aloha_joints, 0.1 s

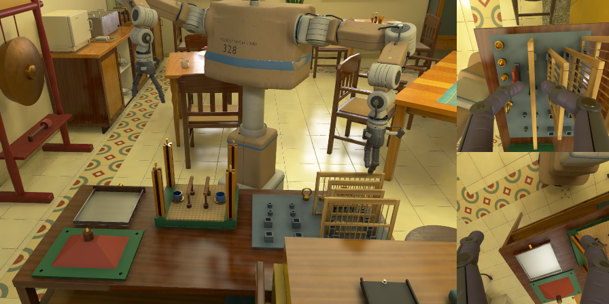R joints 126 41 -128 119 -67 17 73, 345 -302 329, 0 -1 -100, 0 100 -1, 126, tips 0 -74 146, 0 74 147. L joints 111 80 -131 92 -70 3 -53, 284 565 213, -1 0 -100, 90 44 -1, 22, tips 0 19 146, 0 -19 147. Torso joints 734. Base. Camera 1468 713 854, -77 -44 -47, -49 87 -1
[1.946, 1.399, -2.287, 1.601, -1.226, 0.051, -0.924, 0.17, 0.000, 0.019, 0.146, 0.000, -0.019, 0.147, 2.192, 0.715, -2.230, 2.077, -1.163, 0.294, 1.268, 1.00, 0.000, -0.074, 0.146, 0.000, 0.074, 0.147, 0.734, 0.000, 0.000, 0.000]

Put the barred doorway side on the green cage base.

[1.857, 1.398, -2.236, 1.593, -1.184, 0.038, -0.925, 0.17, 0.000, 0.019, 0.146, 0.000, -0.019, 0.146, 2.192, 0.713, -2.232, 2.076, -1.160, 0.293, 1.268, 1.00, 0.000, -0.074, 0.146, 0.000, 0.074, 0.147, 0.735, 0.000, 0.000, 0.000]
